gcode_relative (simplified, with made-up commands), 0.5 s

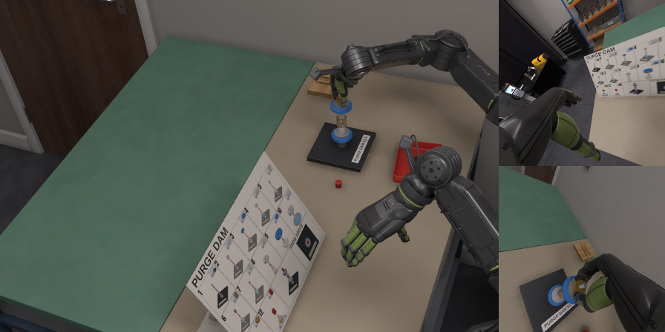R 396 -561 194, 0 1 -100, -4 -100 -1, 18, tips 13 29 124, 24 62 125, 7 63 125, -11 43 56, -22 42 51. L 525 75 365, 0 0 -100, -100 0 0, 96, tips 15 12 123, 21 -106 124, 4 -106 125, -13 -107 122, -28 -104 102. Base. Camera 838 887 1459, -8 -71 -70, -97 21 -10

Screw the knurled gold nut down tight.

T1 G91 G1 X1.2 Y0.5 Z0.8 A0.3 B-0.4 C11.4 S30.5
T1 M100 (thumb) -9.0 -27.4 7.2
T1 M100 (index) 2.5 16.8 3.0
T1 M100 (middle) 0.6 19.2 5.4
T1 M100 (ring) 0.2 -1.2 2.3
T1 M100 (little) -0.8 -0.2 1.2
T2 G91 G1 X0.7 Y0.2 Z-0.3
